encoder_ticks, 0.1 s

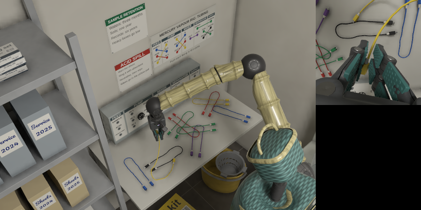R joints 133 19 56 100 -53 -71 89, 704 21 221, 4 -4 -100, 45 89 -1, 13. Torso joints 576. Base. Camera -166 687 1539, 56 -44 -71, -67 -74 -7
3564,2261,2681,3186,1439,1241,3059,13,576,0,0,2048

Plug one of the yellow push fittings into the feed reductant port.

3507,2229,2684,3124,1406,1254,2989,0,577,0,0,2048
